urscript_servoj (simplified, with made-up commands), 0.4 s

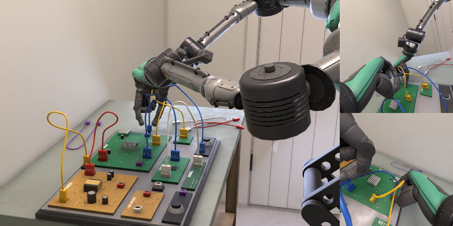R joints 100 37 -113 100 50 -37 91, 558 -23 68, -2 37 -93, 100 6 0, 9, tips 15 30 124, 16 64 125, 7 44 74, -10 40 66, -21 39 60. L joints 73 57 -76 108 109 -27 -21, 507 41 163, 7 -51 -86, -55 70 -46, 0, tips 17 -40 107, 19 -52 107, 7 -44 67, -10 -41 60, -21 -40 54. Torso joints 247. Base. Camera 185 1162 514, 24 -91 -32, -97 -26 0
right: servoj([1.7382, 0.6431, -1.9773, 1.7473, 0.8799, -0.6467, 1.5934])
right: rq_move(231)
right: set_thumb([0.015, 0.030, 0.124])
right: set_index([0.016, 0.064, 0.125])
right: set_middle([0.007, 0.044, 0.074])
right: set_ring([-0.010, 0.040, 0.066])
right: set_little([-0.021, 0.039, 0.060])
left: servoj([1.2735, 0.9998, -1.3258, 1.8881, 1.8949, -0.4637, -0.3716])
left: rq_move(255)
left: set_thumb([0.017, -0.040, 0.107])
left: set_index([0.019, -0.052, 0.107])
left: set_middle([0.007, -0.044, 0.067])
left: set_ring([-0.010, -0.041, 0.060])
left: set_little([-0.021, -0.040, 0.054])
set_torso([0.247])
set_base([0.000, 0.000, 0.0000])

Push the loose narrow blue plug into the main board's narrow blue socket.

right: servoj([1.7423, 0.6467, -1.9868, 1.7391, 0.9110, -0.6083, 1.5352])
right: rq_move(230)
right: set_thumb([0.015, 0.029, 0.125])
right: set_index([0.015, 0.064, 0.125])
right: set_ring([-0.010, 0.040, 0.065])
left: set_thumb([0.018, -0.044, 0.104])
left: set_index([0.020, -0.049, 0.106])
set_base([0.000, 0.000, -0.0002])
